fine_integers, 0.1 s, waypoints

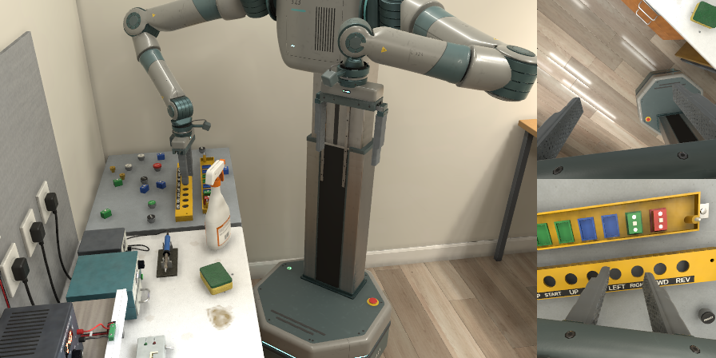R 301 -401 86, 0 0 -100, 90 44 0, 48. L 501 304 443, 0 0 -100, 0 -100 0, 128. Base. Camera 1478 745 948, -73 -49 -48, -55 83 -1
30064,-40096,8598,-16575,-26653,-1,4770,50089,30416,44313,31408,-1,-30,12800,0,0,0

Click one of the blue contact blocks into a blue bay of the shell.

30240,-47457,8611,-19263,-24765,-4,4770,50192,30467,44241,31410,-1,-17,12800,14,9,7
